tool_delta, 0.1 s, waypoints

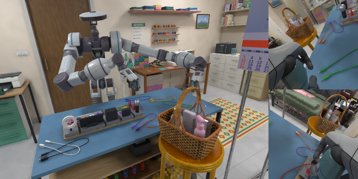R -17 395 1040, 10 99 12, 57 5 -82, 9, tips 24 37 133, 26 79 135, 8 54 93. L 458 462 1123, -4 100 -9, 43 10 90, 9, tips 24 -37 133, 26 -79 135, 9 -54 92. Base. Camera 576, -2 35 94, 100 4 0

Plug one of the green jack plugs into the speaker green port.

R529535450499539542501t500500501i500499500m500500500 L500491550501500500501t500501500i500501501m500500499 B500500500
